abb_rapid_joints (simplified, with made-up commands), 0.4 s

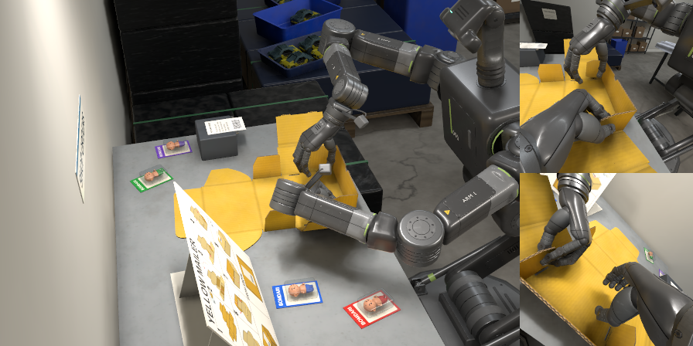R joints 113 37 -95 122 66 -79 79, 472 -79 79, -5 -1 -100, 99 16 -6, 45, tips 15 19 124, 21 78 125, 4 80 125, -12 81 122, -27 83 109. L joints 85 24 -71 67 127 -96 -31, 461 56 53, -68 1 -73, 2 100 -1, 0, tips 17 -37 125, 21 -49 125, 4 -51 124, -13 -50 122, -27 -49 109. Torso joints 169. Base. Camera 842 1309 1085, -12 -81 -58, -98 18 -5
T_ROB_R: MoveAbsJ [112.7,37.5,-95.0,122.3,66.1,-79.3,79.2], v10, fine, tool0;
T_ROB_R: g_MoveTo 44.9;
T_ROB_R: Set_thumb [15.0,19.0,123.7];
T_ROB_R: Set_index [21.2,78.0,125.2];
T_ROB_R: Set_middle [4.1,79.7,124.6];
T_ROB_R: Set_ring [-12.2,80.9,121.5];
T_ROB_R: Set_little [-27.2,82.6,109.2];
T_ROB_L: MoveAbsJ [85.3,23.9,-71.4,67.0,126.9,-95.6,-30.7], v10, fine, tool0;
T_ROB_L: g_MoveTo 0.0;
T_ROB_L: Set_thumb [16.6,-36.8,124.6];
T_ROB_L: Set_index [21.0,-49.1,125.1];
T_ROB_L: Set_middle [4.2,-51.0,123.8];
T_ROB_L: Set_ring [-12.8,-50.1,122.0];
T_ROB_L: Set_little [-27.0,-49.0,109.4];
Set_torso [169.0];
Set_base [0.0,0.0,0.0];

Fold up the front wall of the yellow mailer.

T_ROB_R: MoveAbsJ [116.9,37.2,-90.5,128.3,78.7,-85.6,83.1], v200, fine, tool0;
T_ROB_R: g_MoveTo 37.7;
T_ROB_R: Set_thumb [15.1,20.0,123.9];
T_ROB_R: Set_index [21.2,73.6,125.2];
T_ROB_R: Set_middle [4.1,75.2,125.2];
T_ROB_R: Set_ring [-12.8,75.0,121.5];
T_ROB_R: Set_little [-27.2,76.6,109.2];
T_ROB_L: MoveAbsJ [85.1,24.1,-71.6,67.5,126.3,-95.1,-30.8], v10, fine, tool0;
T_ROB_L: Set_thumb [14.1,-56.7,116.6];
T_ROB_L: Set_index [20.5,-45.0,123.1];
T_ROB_L: Set_middle [4.3,-49.6,123.1];
T_ROB_L: Set_ring [-11.9,-45.9,119.9];
T_ROB_L: Set_little [-27.0,-48.8,109.4];
Set_base [-0.1,0.1,0.0];
